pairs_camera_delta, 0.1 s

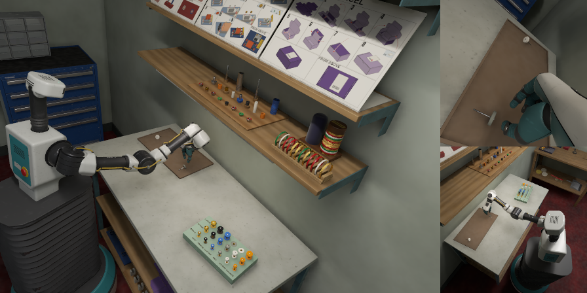R -191 69 1830, -13 81 57, -57 -53 63, 13, tips 15 27 125, 15 67 126, 7 44 74, -10 40 66, -21 40 59. Base. Camera 1189, 13 -81 -57

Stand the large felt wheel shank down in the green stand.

position x=+2 y=+3 z=-2 rotation rx=+0.2 ry=+0.0 rz=+0.2 grip=-1 thumb thumb_x=+0 thumb_y=-1 thumb_z=+0 index index_x=+0 index_y=+0 index_z=+0 middle middle_x=-1 middle_y=+0 middle_z=+0 ring ring_x=+0 ring_y=+0 ring_z=+0 little little_x=+0 little_y=+0 little_z=-1 | base forward=+0 left=-1 turn_left=-0.1
